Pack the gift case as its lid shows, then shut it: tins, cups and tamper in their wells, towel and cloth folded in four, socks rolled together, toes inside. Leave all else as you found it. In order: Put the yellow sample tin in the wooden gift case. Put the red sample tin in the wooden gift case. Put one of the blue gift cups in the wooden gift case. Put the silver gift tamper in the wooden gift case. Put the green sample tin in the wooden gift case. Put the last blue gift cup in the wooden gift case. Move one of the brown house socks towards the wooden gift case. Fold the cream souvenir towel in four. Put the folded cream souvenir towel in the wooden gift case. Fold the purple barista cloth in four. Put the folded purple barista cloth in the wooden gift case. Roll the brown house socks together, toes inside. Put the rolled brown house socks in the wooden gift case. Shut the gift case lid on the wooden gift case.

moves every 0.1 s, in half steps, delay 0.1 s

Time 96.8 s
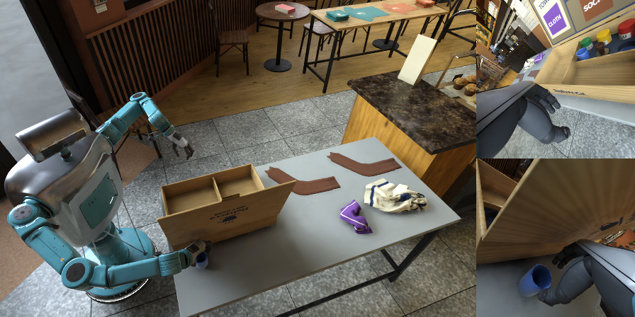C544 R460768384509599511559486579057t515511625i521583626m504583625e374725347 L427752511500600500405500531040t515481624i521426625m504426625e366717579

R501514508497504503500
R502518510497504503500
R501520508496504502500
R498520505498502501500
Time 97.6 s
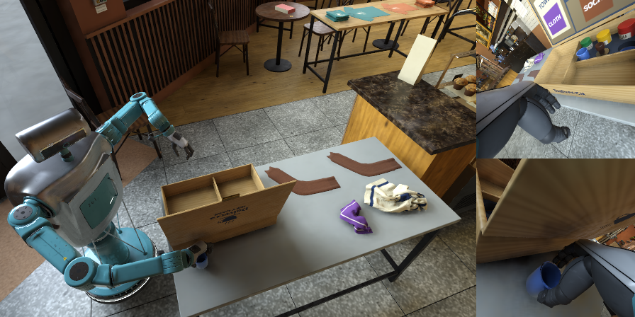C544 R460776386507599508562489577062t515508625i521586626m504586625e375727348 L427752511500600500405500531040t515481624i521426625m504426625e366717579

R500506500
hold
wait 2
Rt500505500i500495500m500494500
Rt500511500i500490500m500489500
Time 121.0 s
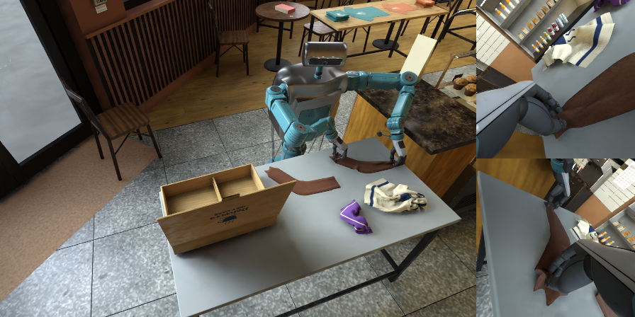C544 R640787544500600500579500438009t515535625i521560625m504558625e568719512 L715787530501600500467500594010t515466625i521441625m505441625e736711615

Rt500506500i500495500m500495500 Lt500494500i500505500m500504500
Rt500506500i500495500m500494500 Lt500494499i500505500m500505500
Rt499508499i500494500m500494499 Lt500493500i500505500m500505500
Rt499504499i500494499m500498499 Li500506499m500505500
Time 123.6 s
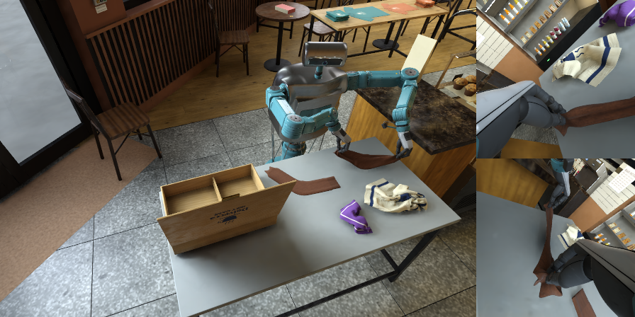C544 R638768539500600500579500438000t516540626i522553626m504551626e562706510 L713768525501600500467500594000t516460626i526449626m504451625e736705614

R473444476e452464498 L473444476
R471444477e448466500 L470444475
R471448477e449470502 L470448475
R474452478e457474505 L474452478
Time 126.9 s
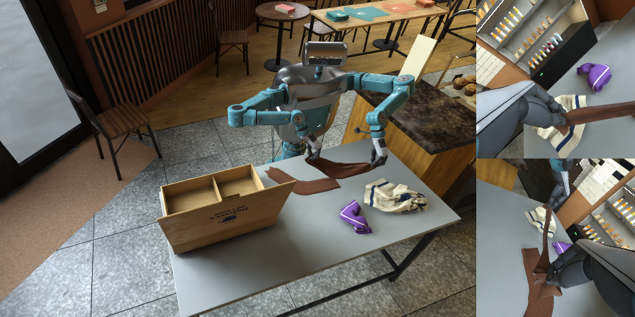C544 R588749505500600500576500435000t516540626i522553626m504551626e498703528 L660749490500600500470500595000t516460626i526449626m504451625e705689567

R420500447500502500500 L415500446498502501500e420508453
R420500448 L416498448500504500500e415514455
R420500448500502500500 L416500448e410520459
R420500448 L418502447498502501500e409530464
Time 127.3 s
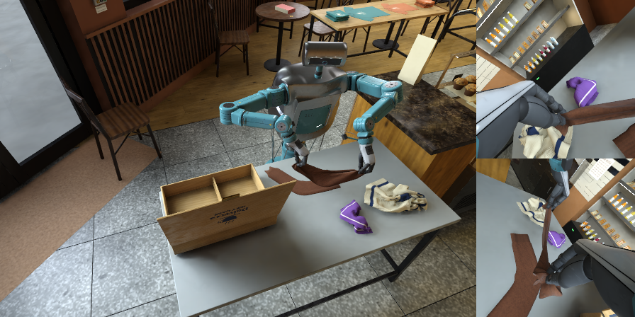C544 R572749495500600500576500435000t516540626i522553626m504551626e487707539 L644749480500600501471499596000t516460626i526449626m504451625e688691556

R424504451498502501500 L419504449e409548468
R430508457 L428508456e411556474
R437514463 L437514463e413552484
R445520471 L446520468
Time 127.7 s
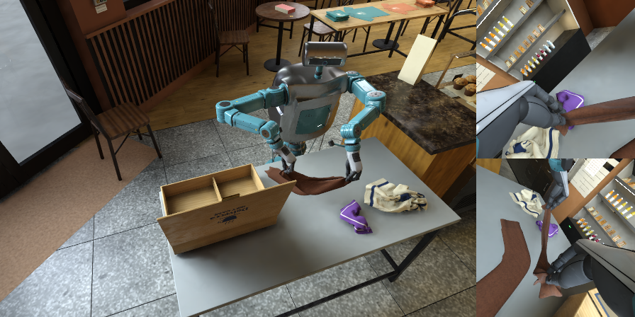C544 R554751484500600500575500434000t516540626i522553626m504551626e483710546 L625751469500600501472499596000t516460626i526449626m504451625e667700550

R452524479 L453524476
R468526496 L469526493
R485528511 L485530511
R499532524 L501530523e537520496
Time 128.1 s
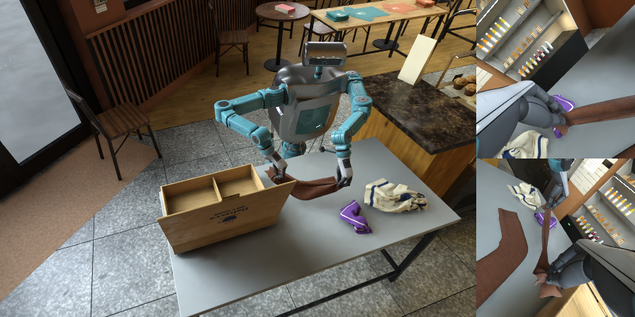C544 R546756481500600500575500434000t516540626i522553626m504551626e481711550 L616756466500600500472500596000t516460626i526449626m504451625e653707549

R506534530 L507532532
R508532536 L510532535
R508532536 L510534535e545522499
R508534536 L508534536e541530500
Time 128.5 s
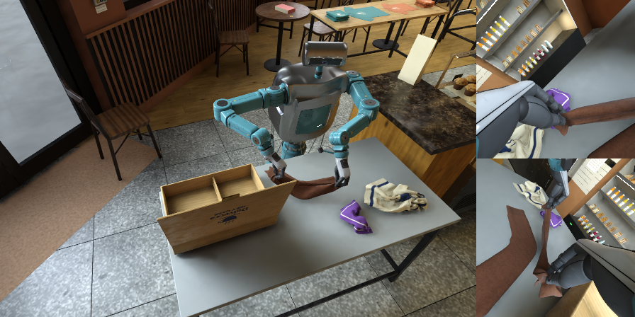C544 R547763487500600500575500434000t516540626i522553626m504551626e478713554 L618763472500600500472500596000t516460626i526449626m504451625e662711548

R508534536 L508534536e536528503
R508532536 L508532536
R508532536 L508532536
R508534536502500499500 L507536534e528526506
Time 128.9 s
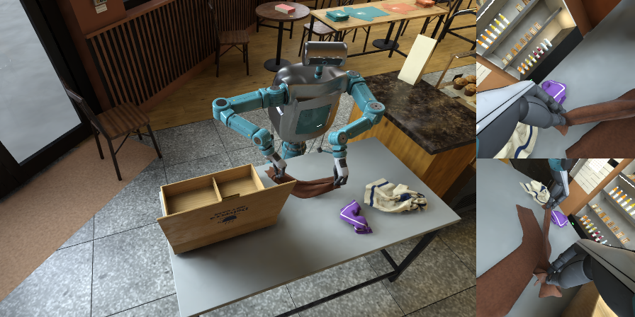C544 R548769494500600500575500434000t516540626i522553626m504551626e477714558 L619769479500600499472500596000t516460626i526449626m504451625e670716549

R509534533 L509534533e526536506
R509534533 L508534536
R508532536 L508532536
R507530534 L507532534
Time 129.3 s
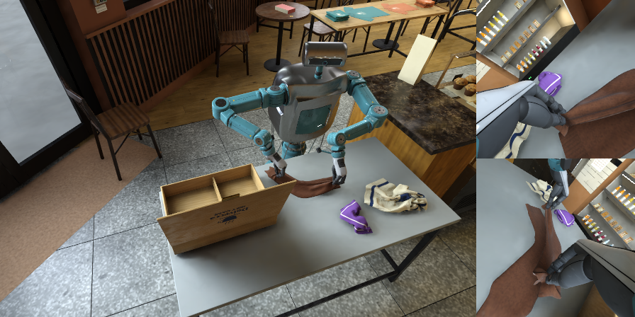C544 R550777502500600500575500434000t516540626i522553626m504551626e476715561 L621777488500600500472500596000t516460626i526449626m504451625e676722550

R507530532 L507530532502502499500
R507524527 L506524526
R505516522 L506516519
R503508514 L503510514
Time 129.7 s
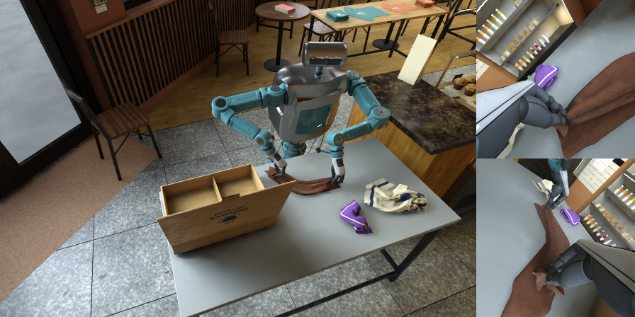C544 R552783509500600500575500434000t516540626i522553626m504551626e475715563 L622783494500600500473500596000t516460626i526449626m504451625e680726552

R501506508 L503506507
L502502504
hold
hold
hold
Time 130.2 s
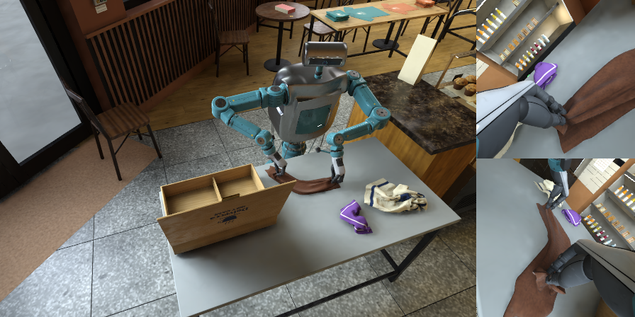C544 R552784510500600500575500434000t516540626i522553626m504551626e475715563 L623784495500600500473500596000t516460626i526449626m504451625e682727552

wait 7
R501502502 L499502503
R500502504 L500502504
R497504508 L499504507
R496506510 L499506507
R497510508 L498508505
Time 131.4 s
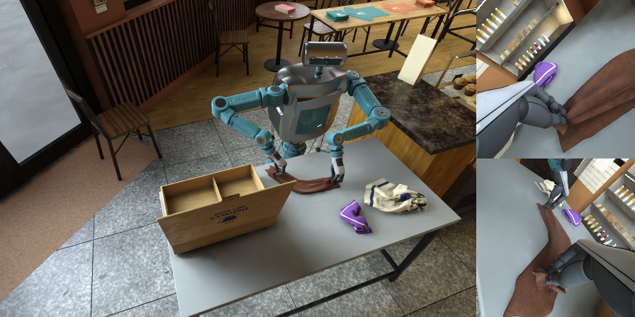C544 R552784511500600500575500434000t516540626i522553626m504551626e475715564 L623784496500600500473500596000t516460626i526449626m504451625e682727553

R499510503 L499510503
R500510500 L501510502
R500508500 L500508500
L500506500
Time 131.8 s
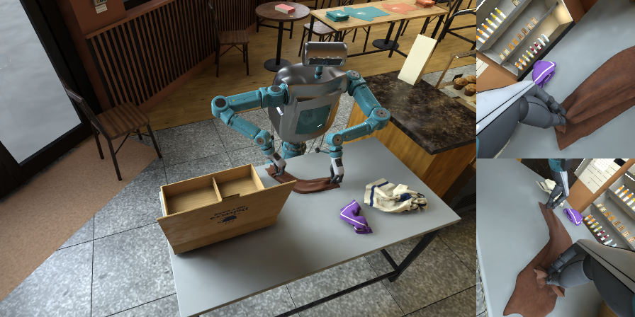C544 R552786512500600500575500434000t516540626i522553626m504551626e475715564 L623786497500600500473500596000t516460626i526449626m504451625e682728553

hold
hold
R496504502t501520492i498487495m500496497 Lt501479492i494512495m500503498
R495504504t500504497i499501499m500508500 Lt500496497i496500499m500491500
R495504504t500485499i499519501m500521501 Lt500516499i497482500m500483500
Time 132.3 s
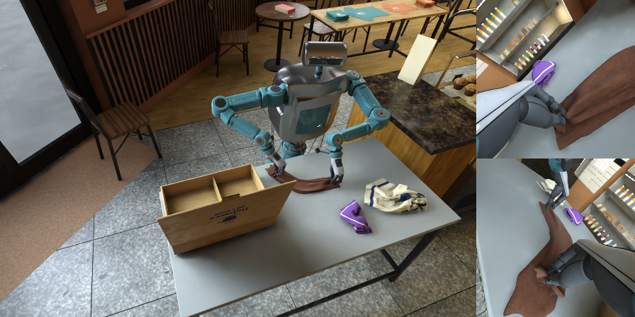C544 R552786512501600500575500434000t516540626i522554626m504551625e475715564 L623786497500600500473500596000t515460626i525449626m504451625e682729553

R493504505t500477500i499520500m500524501 Lt501523499i499481499m500479500
R493502505t500474500i500522499m500521500 Lt501526499i498475498m500480500
R495502504t500486499i500517497m500515498e497504508 Lt500520498i498479498m500481500
R496502502t500496499i500512497m500510498e499504507 Lt500509499i498484498m500486500
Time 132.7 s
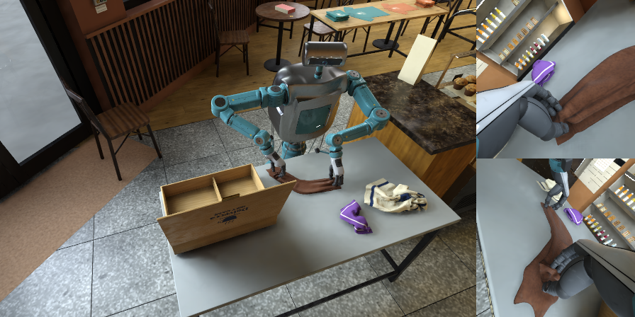C544 R550787513500600500575500434037t515521625i521572626m504573625e474715566 L623787497500600500473500596034t515479624i522431625m504430625e682729553

R495502504m500506499e498502505 Lt500500501m500490500
R495500504i500503500m500503501e499500507 Lt500496501i499496500m500495500
R495500504i500496501m500500501e499502507 Lt500496501i501505502m500499501
R495502504i500493502m500498501 Lt500497500i501508502m500502501
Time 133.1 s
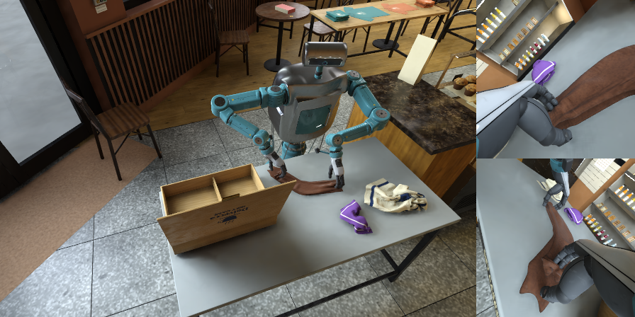C544 R549787514500600500575500434051t515517624i521584623m504583624e474715568 L623787497500600500473500596055t515485624i520415623m504416624e682729553

R495500504m500496501 Li501508502m500503501
R495500504i500495501m500496501 Li501506501m500504501
R495502504i500496501m500496501 Li501505500m500504500
Rm500496500 Lm500503500
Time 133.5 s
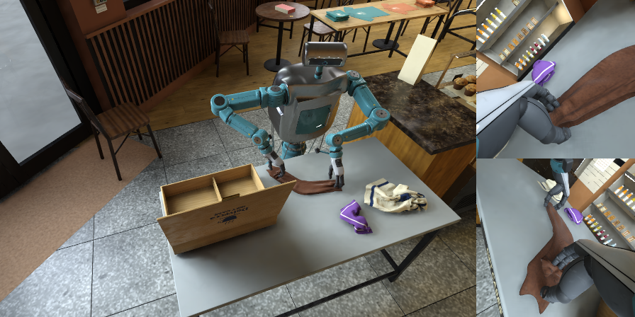C544 R549787515501600500575500434047t515517624i521578625m504580625e474716570 L623787497500600500473500596047t515483624i521422626m504419625e682729553

Ri500497500m500497500 Lm500503500
Rm500497500
hold
Lm500501500
Ri500500499
L500500500i499500500
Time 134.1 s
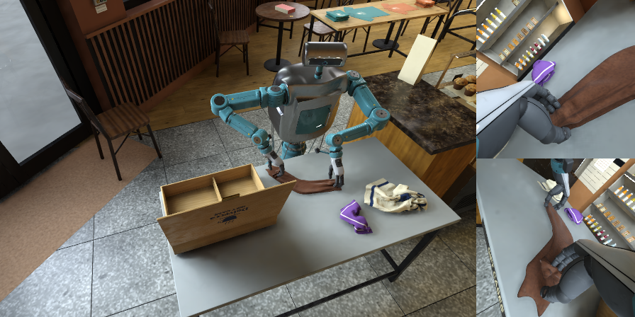C544 R548787515501600500575500434043t515517624i521575626m504576625e473716570 L623787497500600500473500596043t515482624i522425625m504424625e682729553

R499498498 L500496500
R499492498i500501500 L500492500i499499500
R499484498 L500482500i500499500
R503476497m500501500 L503472501m500499500
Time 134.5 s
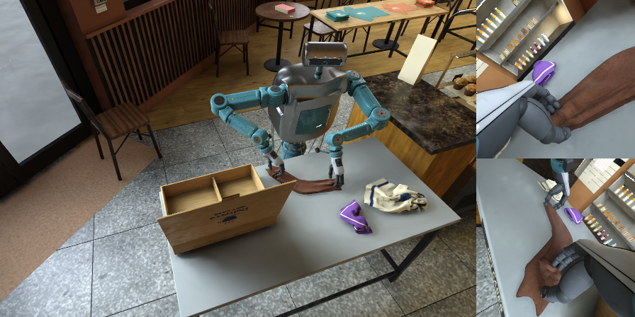C544 R548786515500600500575500434043t515517624i521575625m504575625e473716570 L623786497500600500473500596043t515482624i521425625m504424625e682728553

R514470486500498500500 L510468503e513476501
R524470475500496500500 L520468507500502500500
R543470456500492500500 L534470514500506500500
R559468443500490500500 L547470520500508500500
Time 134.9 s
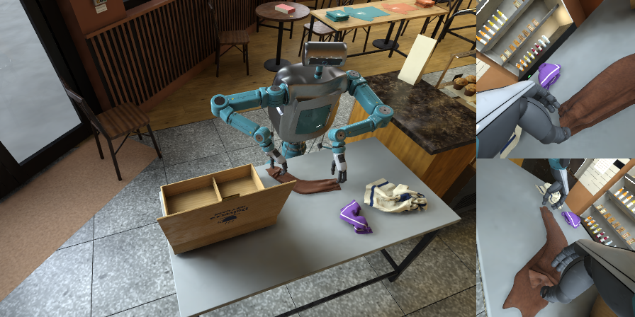C544 R552779511500600501576500435044t515517624i521576625m504576625e474715567 L626779498500600500474500597044t515482624i521424625m504423625e685724553

R569468437498486501500 L552472522500510500500
R574472439498484501500 L550476521500510500500
R581478445500484500500 L542480517500508500500
R587482449500482500500e564484409 L538484514500506500500e539482521
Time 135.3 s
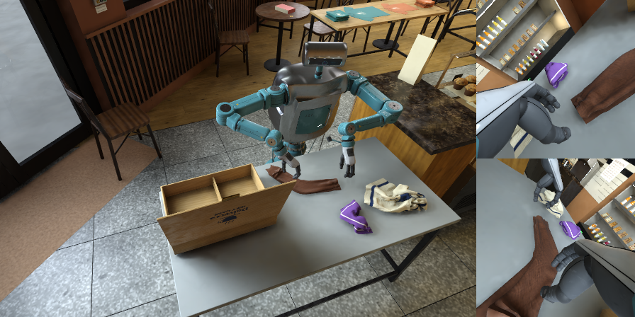C544 R567773498500600500583500444044t515517624i521576625m504576625e482714547 L636773503500600500481500598044t515482624i521424625m504423625e697721558

R589484453500480500500e571482415 L533486512502506499500
R589486455497478499500e576486423 L531486511502506499500
R590488456499478498500 L529486512500506500500
R590488456499478498500 L529488512500506500500
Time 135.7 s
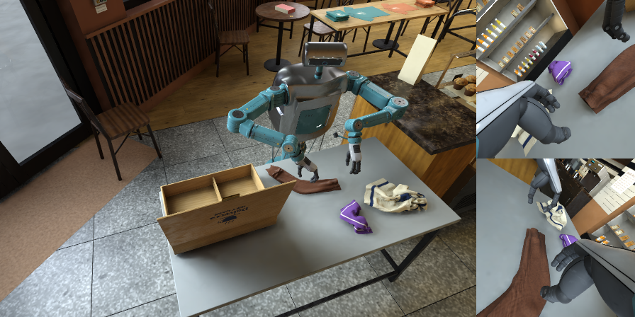C544 R586770488500600500590500457044t515517624i521576625m504576625e497711528 L643770505500600500485500599044t515482624i521424625m504423625e705718562

R592488456500478500500 L531488511500506500500
R591488454498478501500 L531488511500506500500
R586488458497480499500 L529488512500506500500
R579488461499482498500 L526488511500506500500
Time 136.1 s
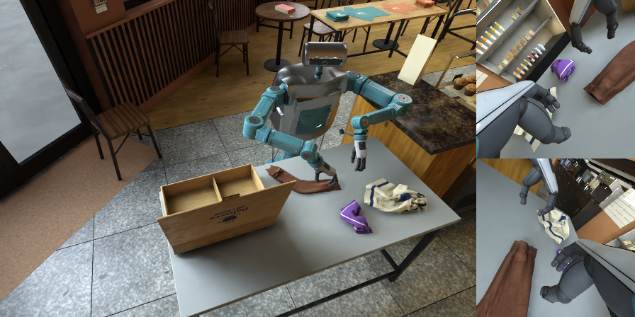C544 R606767478499600500596501473044t515517624i521576625m504576625e516710516 L650767508500600500490500599044t515482624i521424625m504423625e711717567

R558492472499486498500 L520490507
R536496483500492500500 L512494504500502500500
R516498491
Re506492500
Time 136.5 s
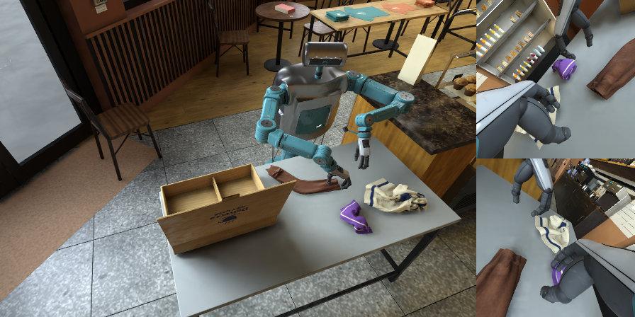C544 R617766473500600501598500481044t515517624i521576625m504576625e531712511 L653765509500600499493501600044t515482624i521424625m504423625e715716571

R499500498497500499500
hold
R498500501500500500500
hold
B504507500
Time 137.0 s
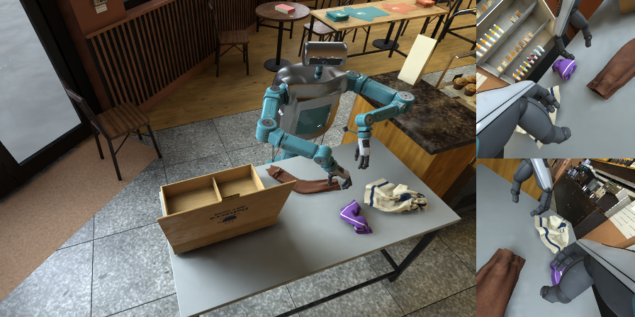C544 R617766473500600500598500481044t515517624i521576625m504576625e531711511 L653765509500600499493501600044t515482624i521424625m504423625e715716571

B511520500
B519534500
B524543501
R504500498 B526547501
